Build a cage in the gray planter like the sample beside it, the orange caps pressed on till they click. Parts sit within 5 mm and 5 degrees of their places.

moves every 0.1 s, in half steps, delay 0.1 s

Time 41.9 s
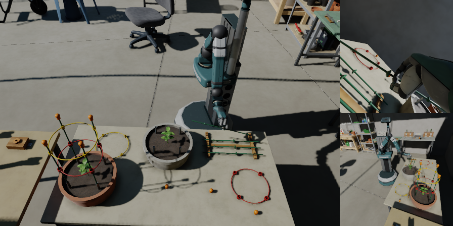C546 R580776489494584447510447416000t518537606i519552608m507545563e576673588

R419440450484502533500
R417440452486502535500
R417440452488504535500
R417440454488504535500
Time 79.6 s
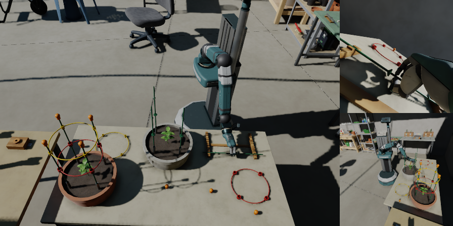C546 R603815469517590460497460408001t517535607i518558608m506543574e585707565

Rt500502500i500495500
Rt500503500i500495500
Rt500503500i500500499
R500500500t500500499i500498499
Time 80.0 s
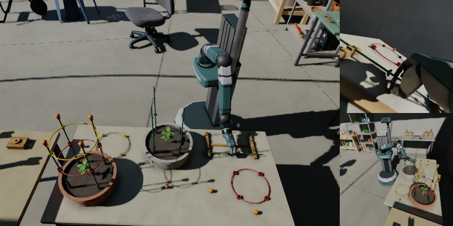C546 R603815469517590460497460408000t517536607i519554609m506543574e585707565

Rt501502497i501496497m500500498
Rt501504497i501494497m500500497
R500498500t501505497m500500497
R500488500i501495498m500500497
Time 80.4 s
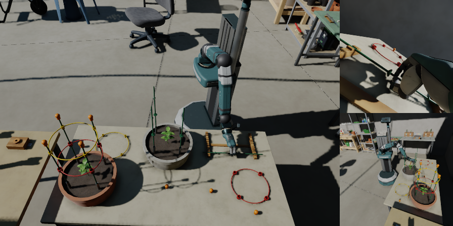C546 R603815469517590460497460408000t518537606i519553608m506543572e585707565

R500474500t500505498m500500497
R500458500i501495498m500500497
R500448502t500506498i501495497m500500497
R500440502i501494497m500500497
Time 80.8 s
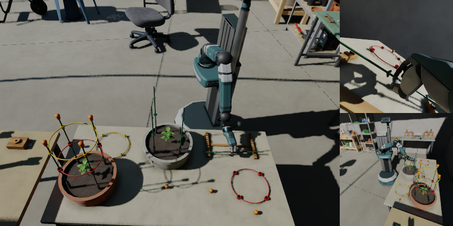C546 R603809469517590460497460408000t518537606i519552608m506544569e585703566

R500442500
R500464500502500502500m500500497
hold
hold
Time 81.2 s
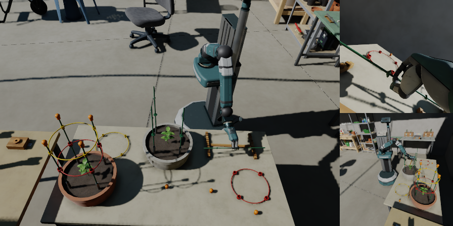C546 R603800469517591461497461408000t517537606i519552608m506544566e584695570

Rt501506497m500501498
R498492500498500500500
R488462505496498506500
R474426509495496512500
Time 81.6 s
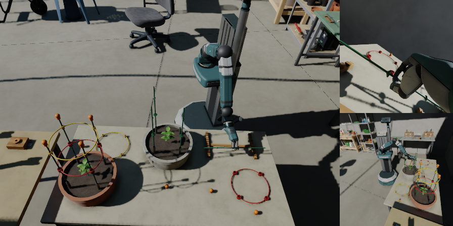C546 R603799469516590461498460408000t518537606i519552608m506545563e584695570

R457406514491494521500
R445406517489494527500
R435412520488492533500
R431414522488492537500
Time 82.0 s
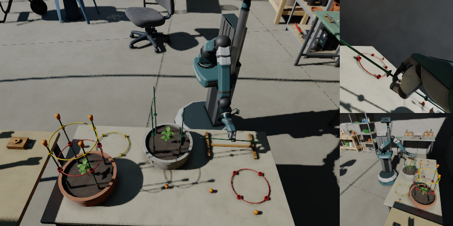C546 R593781472504589455508455411000t518537606i519552608m506545563e581683578

R427420524488492539500
R427424522488494539500
R427428522488496539500
R427432522490496539500
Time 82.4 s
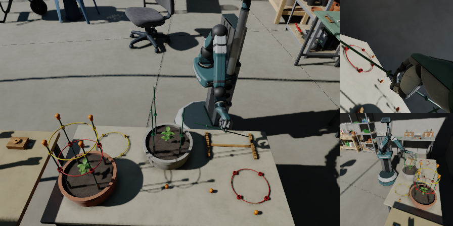C546 R578765477483583447525452416000t518537606i519552608m506545563e576672589

R427434522490496539500
R427436522490498539500
R427436520492498538500
R427440522494500538500
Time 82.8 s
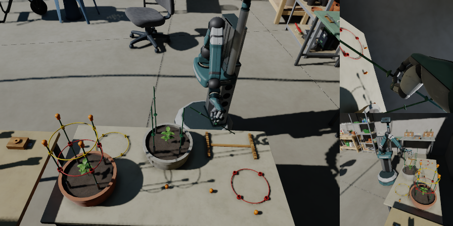C546 R563751481463572441540455420000t518537606i519552608m506545563e572665598

R427442522494500540500
R427444522494500540500
R427444520494502540500
R429446520496502540500
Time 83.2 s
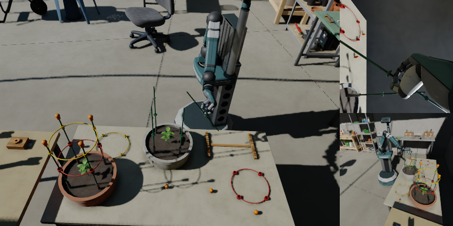C546 R548738485445556438552465422000t518537606i519552608m506545563e569661606

R429450520496504540500
R429452520496504540500
R429456520498506540500
R429464520500506538500
